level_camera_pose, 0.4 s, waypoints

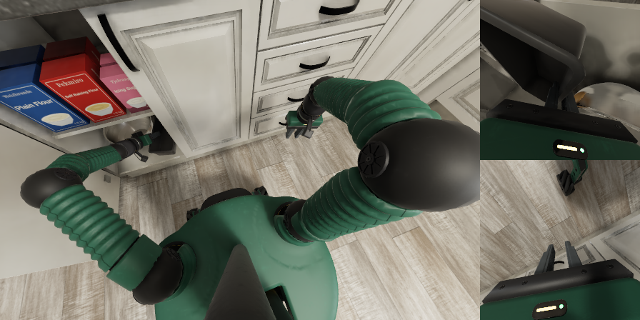R 219 566 367, -1 99 14, -100 0 -2, 26. L -462 752 490, 17 63 76, -94 33 -7, 10. Base. Camera 862, 0 91 41, 100 0 0
R555642342499599514400500498026 L385688373517563576406533493010 B500500500

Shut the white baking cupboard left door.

R555641342499599514400499498026 L385687372517563576406533493000 B423519499
